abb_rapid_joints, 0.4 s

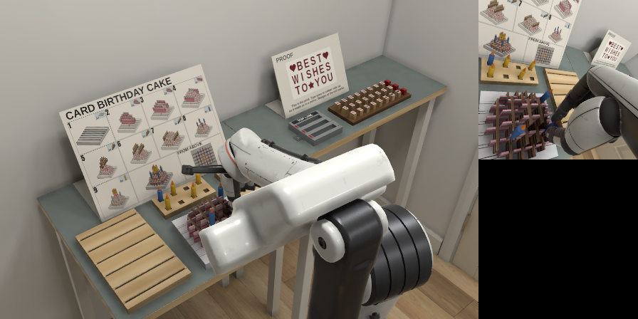R joints 13 -16 131 -38 38 35, 505 -143 118, 2 -1 -100, 79 -62 3, 0, tips 22 51 176, 23 81 178, 9 63 90, -14 60 79, -31 59 72. Torso joints 349. Base. Camera -234 387 973, 63 -46 -62, -59 -81 0
MoveAbsJ [13.2,-16.1,130.6,-38.1,38.1,34.8], vmax, fine, tool0;
g_MoveTo 0.0;
Set_thumb [21.6,51.5,176.5];
Set_index [22.6,81.1,178.0];
Set_middle [9.1,63.3,89.5];
Set_ring [-14.0,60.0,79.4];
Set_little [-31.1,59.1,71.8];
Set_torso [349.4];
Set_base [0.0,0.0,0.0];

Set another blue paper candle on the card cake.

MoveAbsJ [13.2,-16.1,130.6,-38.0,38.0,34.8], vmax, fine, tool0;
g_MoveTo 3.1;
Set_thumb [21.4,48.7,176.7];
Set_index [22.5,83.0,178.2];
Set_middle [9.0,63.2,89.2];
Set_ring [-14.4,59.7,79.4];
Set_little [-30.4,58.8,72.2];
